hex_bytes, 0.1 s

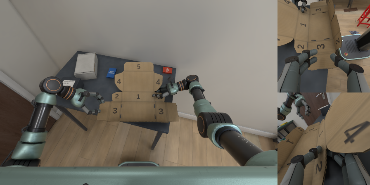R 101 631 429, -93 35 -11, 1 31 95, 9, tips 0 -13 146, 12 16 147, -12 12 147. L -211 568 308, 62 79 3, -14 14 -98, 33, tips 0 26 146, 12 -25 146, -12 -25 146. Base. Head 0 55. Camera 1444, 0 82 57, 100 0 0

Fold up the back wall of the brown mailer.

800800800800800800F2E8007CC7F68008008008007EE800800800800800800800BBD800800800800800800800800800800800800800800
